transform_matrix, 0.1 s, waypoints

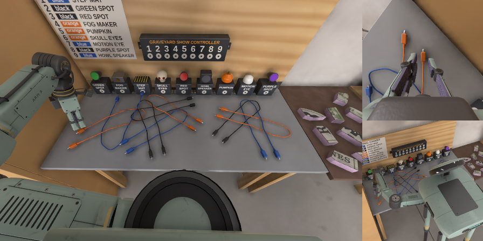R 570 451 61, -18 19 -96, 72 69 0, 26. Base. Head 1 53. Camera 230 1 539, 60 1 -80, 2 -100 0
matrix: -0.665 0.724 -0.184 0.570 0.699 0.689 0.189 0.451 0.264 -0.002 -0.965 0.061; gripper: 0.026
base: 0.000 0.000 0.000
head: 0.022 0.926

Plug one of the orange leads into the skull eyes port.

matrix: -0.662 0.727 -0.181 0.570 0.702 0.687 0.189 0.450 0.262 -0.001 -0.965 0.050
head: 0.019 0.923
